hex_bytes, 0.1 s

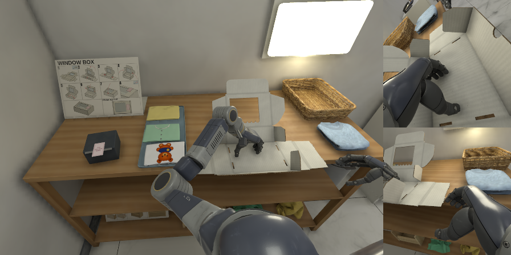R 559 596 427, -70 69 17, 5 -19 98, 68, tips 15 5 125, 21 88 125, 4 88 125, -12 88 121, -28 90 109. L 223 603 537, 1 100 1, -98 1 -21, 77, tips 15 -1 124, 21 -91 125, 3 -93 124, -12 -92 122, -28 -93 108. Base. Camera 1400, -1 65 76, 100 2 0

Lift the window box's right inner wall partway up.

76D7EF8AA7EB7FF80D58C80080C8008027EB8008008008008007F38008017EC7FF8008008008008008005CB7FF810808800800800800800800800800800800800800800800800
